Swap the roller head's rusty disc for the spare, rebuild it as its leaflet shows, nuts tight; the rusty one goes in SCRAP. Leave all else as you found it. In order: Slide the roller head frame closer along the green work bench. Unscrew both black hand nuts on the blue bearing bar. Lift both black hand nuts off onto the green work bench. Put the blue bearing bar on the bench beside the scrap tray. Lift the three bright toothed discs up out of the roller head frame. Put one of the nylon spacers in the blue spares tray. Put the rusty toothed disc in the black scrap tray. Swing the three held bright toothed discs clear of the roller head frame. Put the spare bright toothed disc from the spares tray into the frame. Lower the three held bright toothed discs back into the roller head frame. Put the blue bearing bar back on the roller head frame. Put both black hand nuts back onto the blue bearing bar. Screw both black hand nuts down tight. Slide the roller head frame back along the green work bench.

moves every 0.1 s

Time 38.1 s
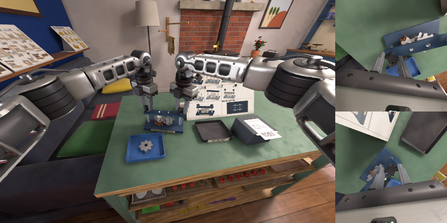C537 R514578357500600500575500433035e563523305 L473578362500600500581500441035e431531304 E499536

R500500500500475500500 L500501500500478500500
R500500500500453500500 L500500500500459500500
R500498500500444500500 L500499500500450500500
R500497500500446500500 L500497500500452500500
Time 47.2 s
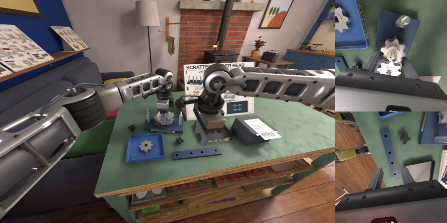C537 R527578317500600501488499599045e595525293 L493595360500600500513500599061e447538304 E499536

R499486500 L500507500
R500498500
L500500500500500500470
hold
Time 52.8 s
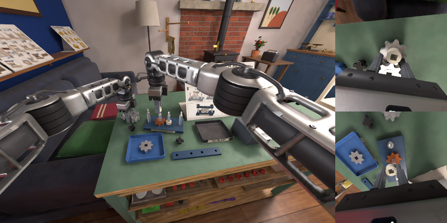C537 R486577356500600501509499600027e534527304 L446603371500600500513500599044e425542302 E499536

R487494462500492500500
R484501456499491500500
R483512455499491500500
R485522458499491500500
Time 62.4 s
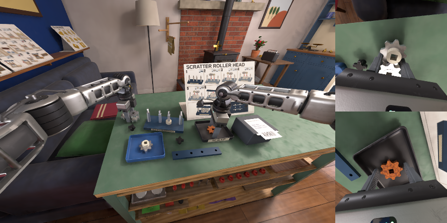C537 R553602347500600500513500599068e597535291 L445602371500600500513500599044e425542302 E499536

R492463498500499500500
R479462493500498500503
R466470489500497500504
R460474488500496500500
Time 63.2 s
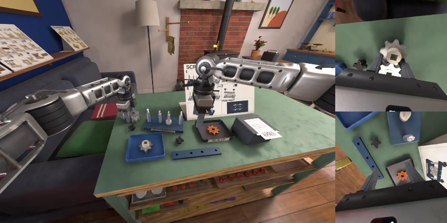C537 R526577339500600500504500600072e585524298 L445602371500600500513500599044e425542302 E499536

R454497486500496500500e469493512
R454506486500496500500
R454512487500495500500
R455516487500495501500
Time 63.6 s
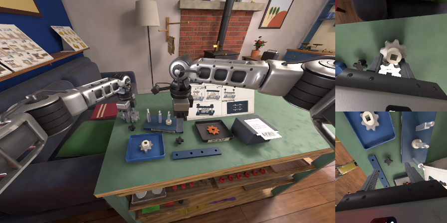C537 R505579334501600500497500600072e570524303 L445602371500600500513500599044e425542302 E499536

R456517487500496501500
R456517487500496500500
R456517487500496500500
R456517487501495501500
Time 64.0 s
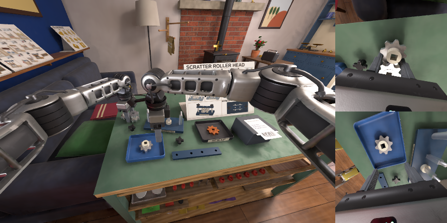C537 R486587328501600499490501600072e554528306 L445602371500600500513500599044e425542302 E499536

R459516488501496501500
R475509492500498500500
R492503497500499500500
R500500500
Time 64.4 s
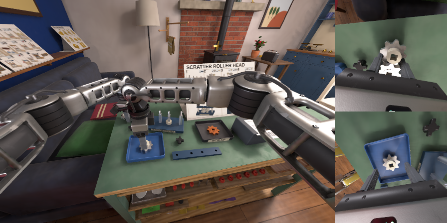C537 R474591324501600500486500599072e543530306 L446602371500600500513500599044e425542302 E499536

hold
hold
R500513500
R500527500
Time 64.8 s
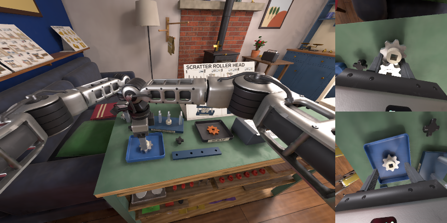C537 R474593325500600500486500599072e543532306 L445602371500600500513500599044e425542302 E499536

R500528500
R500520500
R500511499
hold
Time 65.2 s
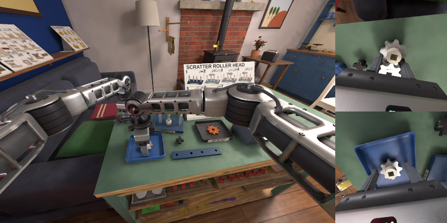C537 R474603325500600500486500599072e543537306 L445602371500600500513500599044e425542302 E499536

R500500500
R500499500500500500472
hold
hold
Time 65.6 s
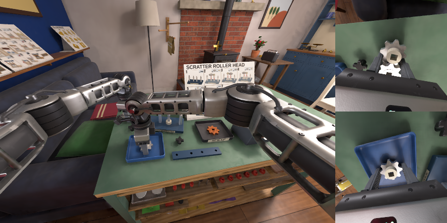C537 R474603324500600500486500599057e543537306 L445602371500600500513500599044e425542302 E499536

hold
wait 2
R502480503
R504460508500502500500
R507455518500504500500
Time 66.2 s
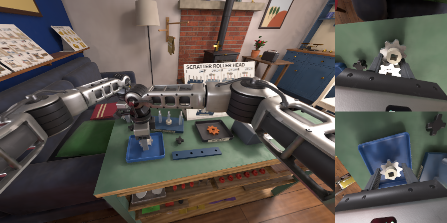C537 R475594326500600500487500599057e544532306 L445602371500600500513500599044e425542302 E499536

R509461526500506500500
R511465531500507500500
R513469534501507500500
R514478538501508500500
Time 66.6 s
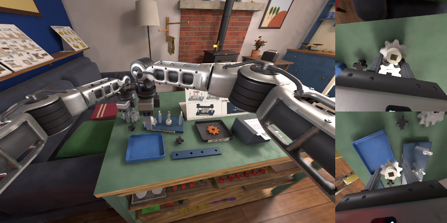C537 R480579339500600500497500600057e543525305 L445602371500600500513500599044e425542302 E499536

R515488541500509500500
R515495539500509500500
R513498535501508500500
R511500528501506500500
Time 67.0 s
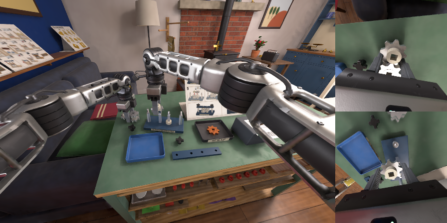C537 R486575356500600499510501599057e535525304 L445602371500600500513500599044e425542302 E499536

R506500515
hold
hold
R500500500
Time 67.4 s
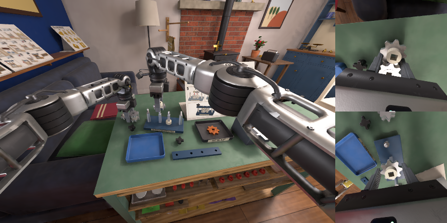C537 R488576360500600500513500599057e531526302 L445602371500600500513500599044e425542302 E499536

hold
R500503499
R499511499
R500518500
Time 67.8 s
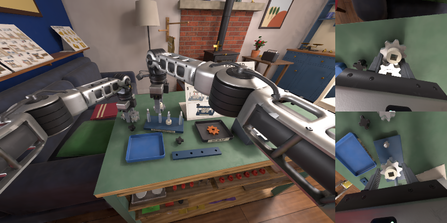C537 R487578360500600500513500599057e531527303 L445602371500600500513500599044e425542302 E499536

R500520500
R501517500
R500513500
R500511500
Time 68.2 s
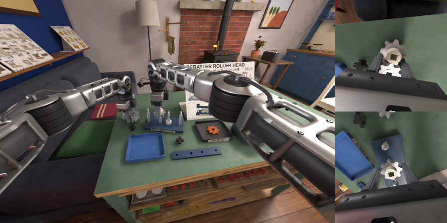C537 R487586360500600500513500599057e532531303 L445602371500600500513500599044e425542302 E499536

R500510500
R500512500
R500517500
R500521500
